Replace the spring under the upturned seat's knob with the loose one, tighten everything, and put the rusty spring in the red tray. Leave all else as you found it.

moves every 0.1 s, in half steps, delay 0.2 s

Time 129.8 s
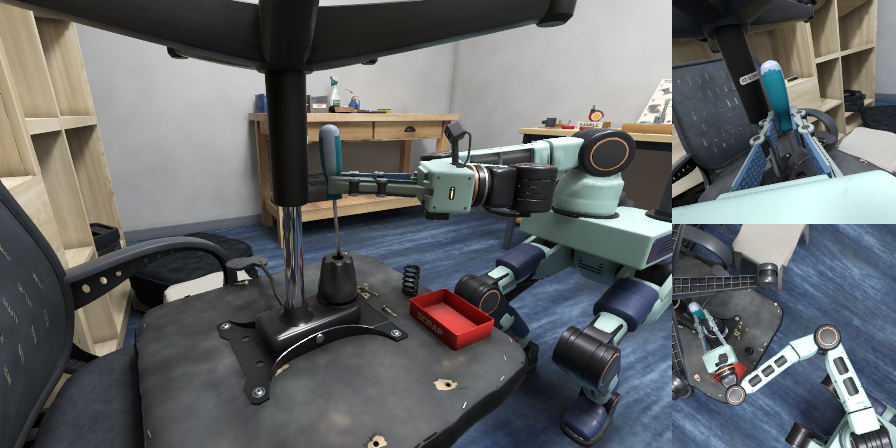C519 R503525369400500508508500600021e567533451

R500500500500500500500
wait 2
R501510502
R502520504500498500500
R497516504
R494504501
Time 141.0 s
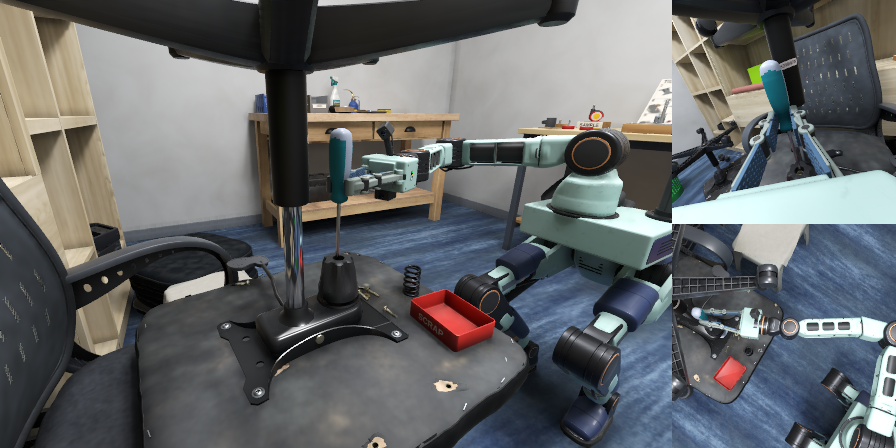C519 R504526372437498423423500563021e591529503

R500496491500566500500
R500496491500566500500
R499498489499564498500
R497496490499558498500
R497496490499552498500
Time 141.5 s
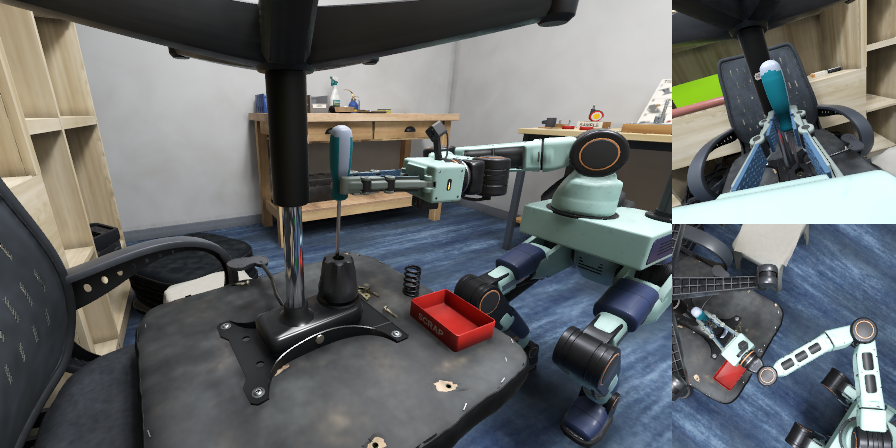C519 R505525370404498472472500596021e574533478

R498498492500538500500
R499498494500518500500
R499498498
R500498500500500500500
hold
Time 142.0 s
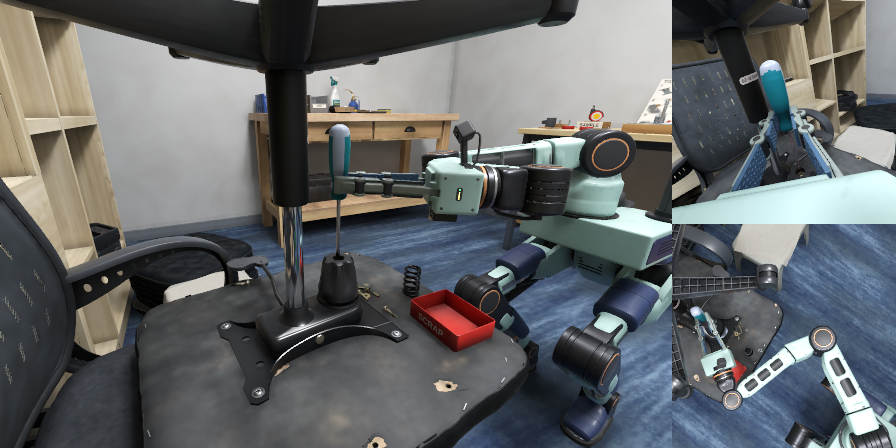C519 R505525368401500511511500599021e566532449

hold
R496508497500488500500
R495514496500476500500
R497514499500482500500
R502510499
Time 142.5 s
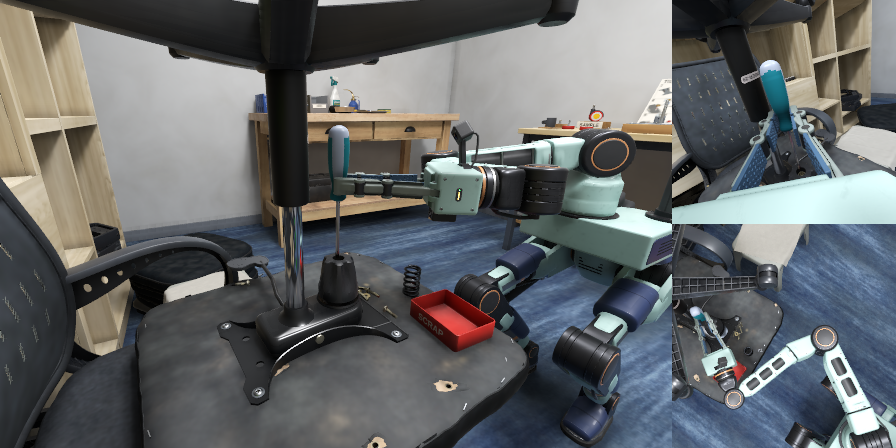C519 R505525368400500507507500600021e567532451

R502506499
hold
hold
R505504504
R506504508
R500504504
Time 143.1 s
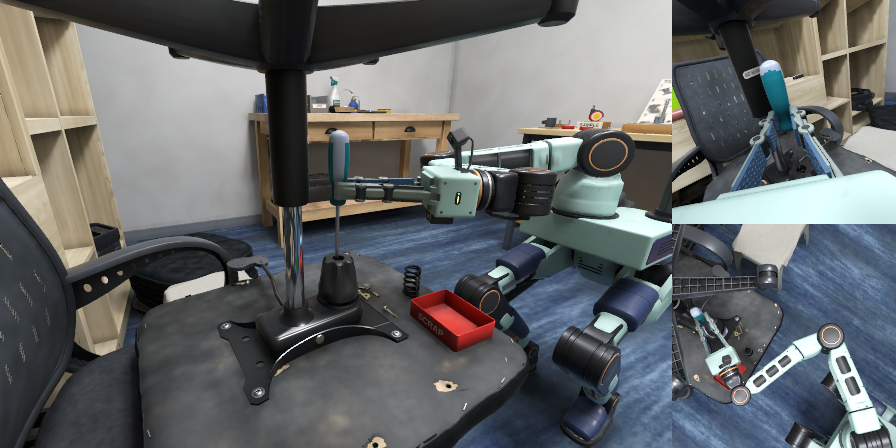C519 R505527368400499499499500600021e568534456

R494504501
R500500500
R505500497
R501500497
R494500497
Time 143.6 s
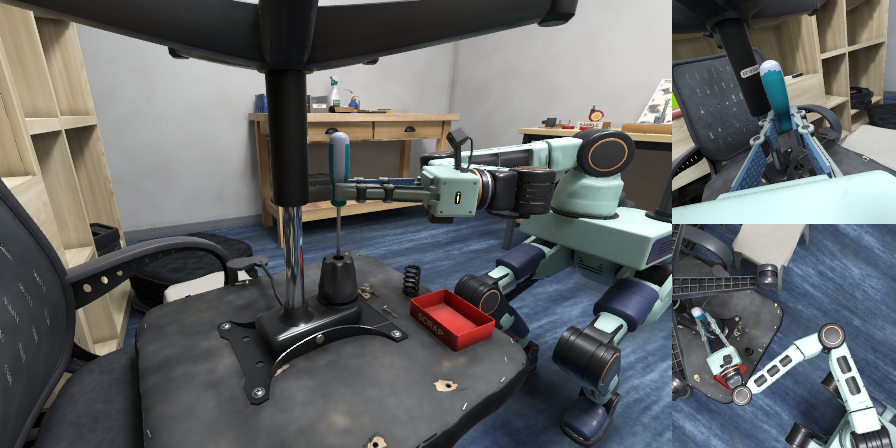C519 R506528369400500499500500600021e568534457

R497502499
R501504502
hold
hold
hold
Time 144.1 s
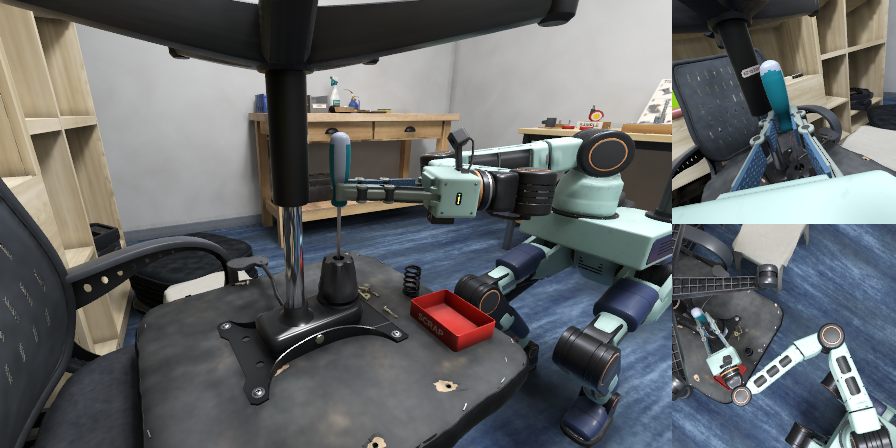C519 R506528368400500500500500600021e568534457

R498504501500490500500
R499504503500478500500
R498504505500464500500
R497504504502456499500
R497506506502452499500
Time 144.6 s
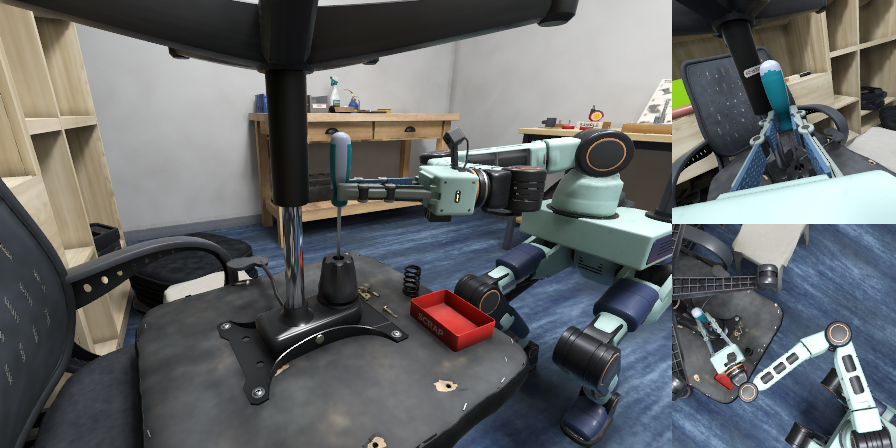C519 R506528369401500489489500599021e569534463

R497506506500450500500
R496506505500452500500
R496508505502452499500
R496508505500452500500
R496508505500450500500
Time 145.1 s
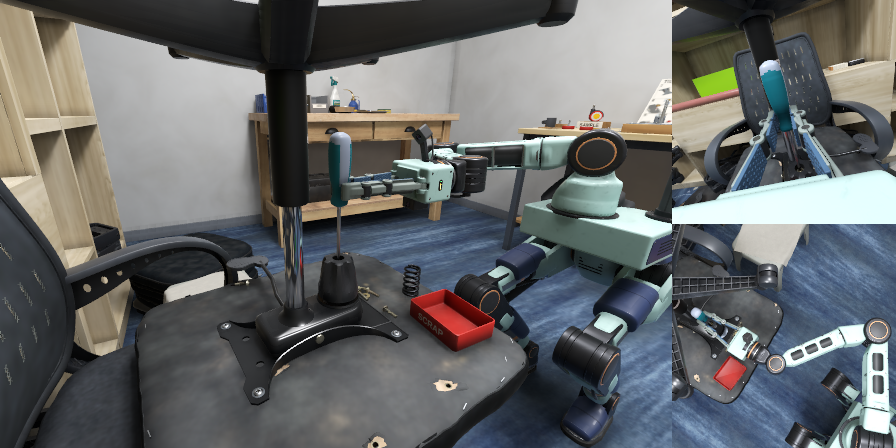C519 R505527370415500447447500585021e581531492

R493508504502450499500
R493510504501452497500
R493510504499454498500
R493510504502454499500
R492510502502454499500
